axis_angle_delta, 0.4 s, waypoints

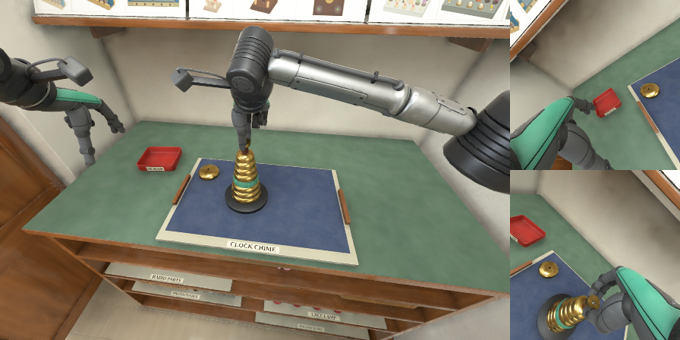R 557 -1 214, -1 -1 -100, 100 -1 -1, 18, tips 20 31 124, 23 64 125, 6 64 124, -10 43 56, -22 42 51. L 537 301 233, 0 1 -100, -100 0 0, 96, tips 15 12 123, 24 -105 124, 6 -106 125, -10 -40 66, -21 -39 60. Base. Camera 163 -4 484, 74 -4 -68, -5 -100 1

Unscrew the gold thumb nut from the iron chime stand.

right position: 0.0 -0.1 0.0; rotation: -0.01 0.00 1.00 8.0; gripper: 0.2; thumb: -1.1 3.6 -1.8; index: -0.2 -1.7 -0.6; middle: 0.0 -1.4 -0.7; ring: -0.1 0.0 0.0; little: 0.0 0.0 0.0
left position: 0.0 0.0 0.0; thumb: 0.0 0.0 0.0; index: 0.0 0.0 0.0; middle: 0.0 0.0 0.0; ring: 0.0 0.0 0.1; little: 0.0 0.0 0.0
base: 0.0 0.0 0.0
